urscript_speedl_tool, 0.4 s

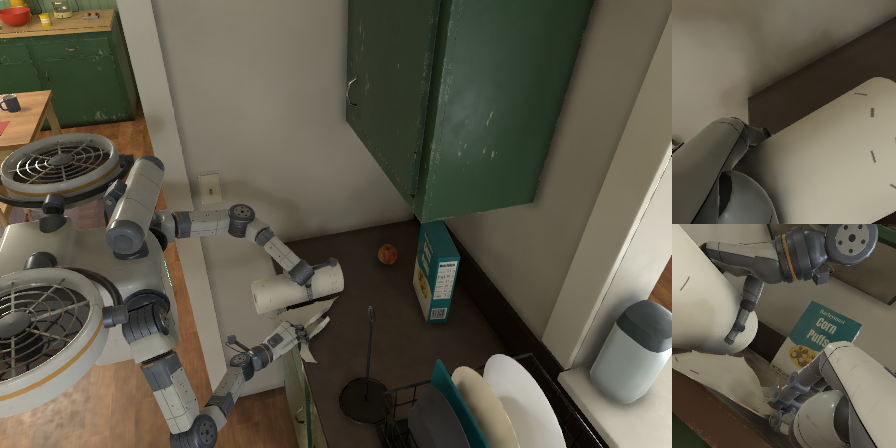R -105 1175 993, 53 66 53, 51 -75 42, 0, tips 13 42 124, 22 52 126, 6 52 129, -12 47 122, -27 49 109. L -96 1141 1182, 11 98 18, 36 13 -92, 92, tips 14 8 123, 21 -103 125, 3 -93 127, -13 -93 123, -29 -101 104. Camera 2107, 0 60 80, 100 -1 0

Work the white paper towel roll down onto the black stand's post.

speedl(in_tool([0.016, 0.003, 0.003, 0.00, 0.00, 0.00]), a=5) # right
rq_move(254) # right
set_thumb([0.000, 0.000, 0.000]) # right
set_index([0.000, 0.000, 0.000]) # right
set_middle([0.000, 0.000, 0.000]) # right
set_ring([0.000, 0.000, 0.000]) # right
set_little([0.000, 0.000, 0.000]) # right
speedl(in_tool([0.006, -0.017, 0.003, 0.01, 0.01, 0.02]), a=5) # left
rq_move(52) # left
set_thumb([0.000, 0.000, 0.000]) # left
set_index([0.000, 0.000, 0.000]) # left
set_middle([-0.001, -0.003, 0.000]) # left
set_ring([0.000, 0.000, 0.000]) # left
set_little([-0.003, 0.016, 0.008]) # left
